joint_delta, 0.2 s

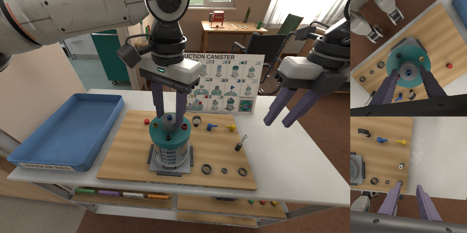R joints 112 57 -93 108 -73 101 -124, 417 -272 236, 0 0 -100, -8 -100 0, 40. L joints 108 18 -87 94 108 -98 -133, 416 32 237, 0 1 -100, 51 86 1, 55. Torso joints 334. Base. Head 3 45. Camera 151 4 506, 71 3 -71, 5 -100 0

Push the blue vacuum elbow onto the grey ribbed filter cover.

R467446480465473456639500 L521519516494521473525500 B500500500 E499500
